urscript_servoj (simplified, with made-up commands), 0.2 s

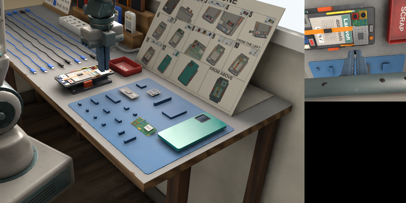R joints 16 1 11 126 0 52 102, 405 -35 60, 1 0 -100, 95 -31 0, 4. Torso joints 389. Camera -329 -668 509, 73 46 -50, 55 -84 3
servoj([0.2870, 0.0186, 0.1851, 2.2058, 0.0024, 0.9114, 1.7829])
rq_move(246)
set_torso([0.389])

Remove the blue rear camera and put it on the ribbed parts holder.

servoj([0.3489, -0.0452, 0.1180, 2.2743, 0.0023, 0.9067, 1.6535])
rq_move(255)
